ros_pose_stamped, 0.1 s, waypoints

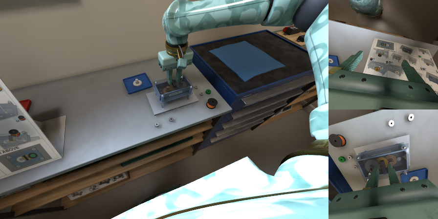R 513 -200 935, 0 0 -100, -1 100 0, 25. L 402 337 1106, 0 -1 -100, 1 100 -1, 110. Base. Head -21 55. Camera 168 -26 1279, 53 -21 -82, -36 -93 0
right_pose: {position: {x: 0.5132, y: -0.1996, z: 0.9354}, orientation: {x: 0.005, y: -1.000, z: 0.001, w: 0.002}}
right_gripper: {position: 0.0248}
left_pose: {position: {x: 0.4019, y: 0.3369, z: 1.1057}, orientation: {x: 0.004, y: 1.000, z: -0.004, w: 0.000}}
left_gripper: {position: 0.1100}
base: {forward: 0.0000, left: 0.0000, turn_left: 0.000}
head: {pan: -0.367, tilt: 0.963}

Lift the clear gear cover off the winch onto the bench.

right_pose: {position: {x: 0.5128, y: -0.1991, z: 0.9248}, orientation: {x: 0.012, y: -1.000, z: 0.000, w: -0.001}}
left_pose: {position: {x: 0.4018, y: 0.3376, z: 1.1059}, orientation: {x: 0.000, y: 1.000, z: 0.000, w: -0.001}}
base: {forward: 0.0004, left: 0.0005, turn_left: -0.001}
